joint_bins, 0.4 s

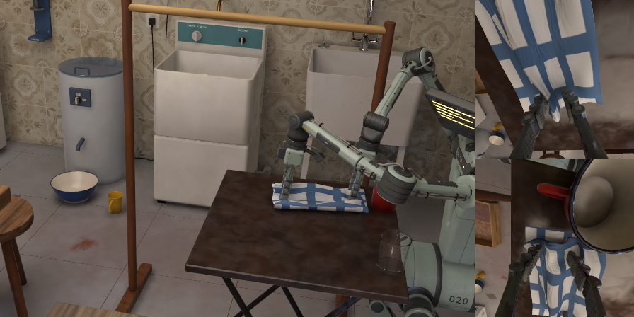R joints 143 -8 -121 89 -39 65 -109, 458 136 801, 14 -2 -99, 0 100 -2, 59. L joints 104 34 -88 71 96 -96 44, 668 194 804, 11 -5 -99, -11 99 -6, 30. Torso joints 134. Camera 584 1843 1664, 13 -90 -42, -98 -17 6

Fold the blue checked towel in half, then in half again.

128 128 128 128 128 128 128 129 127 131 130 130 130 130 128 66 128
